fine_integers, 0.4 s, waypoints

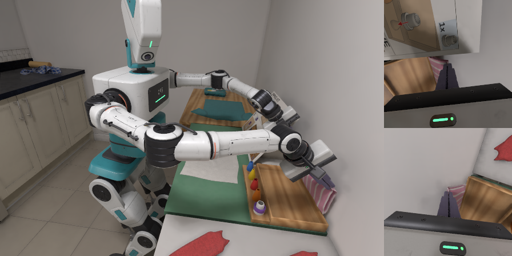R 777 -179 171, 69 32 -65, -66 -9 -75, 2. L 747 37 172, 74 -1 -67, 67 9 74, 2. Base. Camera 475 -746 577, -21 87 -45, 96 26 5
77667,-17923,17099,-18312,14405,-4900,221,74654,3664,17212,16396,17828,7193,215,0,0,0

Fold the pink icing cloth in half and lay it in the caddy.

76709,-18104,12403,-18505,14643,-4568,0,73807,3529,12445,16563,18108,6984,0,-14,4,-3
